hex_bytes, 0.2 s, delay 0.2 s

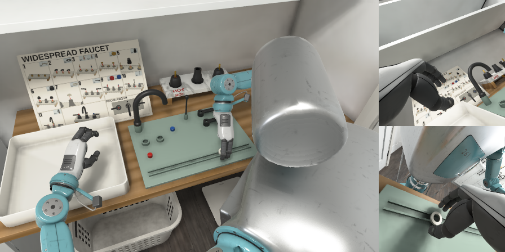R 134 672 597, 1 100 0, -2 0 -100, 49, tips 15 14 125, 21 78 125, 4 79 126. L -265 561 508, 15 52 84, 8 84 -53, 40, tips 15 -19 124, 21 -75 125, 4 -74 125. Base. Camera 709, 1 69 73, 100 -2 0

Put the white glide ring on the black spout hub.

7FE7FE8058008008008FA8018098008007F8800800800800800800800800800800942800800800800800800800800800800800800
